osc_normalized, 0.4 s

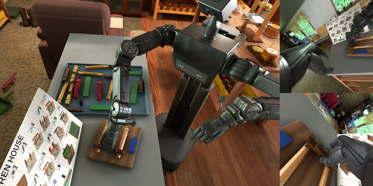R 692 -61 53, 11 -17 -98, 88 47 2, 8, tips 13 25 104, 13 53 105, 6 38 54, -9 35 48, -18 34 44. L 509 220 271, 19 -21 -96, -91 32 -25, 18, tips 13 -18 104, 13 -61 105, 5 -37 62, -8 -34 56, -18 -33 50. Base. Camera 960 242 861, -57 -39 -72, -64 76 11

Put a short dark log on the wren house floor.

[0.004, -0.002, -0.052, 0.001, -0.006, -0.006, 1.00, 0.000, 0.000, 0.000, 0.000, 0.000, 0.000, 0.000, 0.000, 0.000, 0.000, 0.000, 0.000, 0.000, 0.000, 0.000, 0.001, -0.003, 0.000, 0.000, 0.000, 0.000, 0.56, 0.000, 0.000, 0.000, 0.000, 0.000, 0.000, 0.000, 0.000, 0.000, 0.000, 0.000, 0.000, 0.000, 0.000, 0.000, 0.000, 0.000, 0.000]
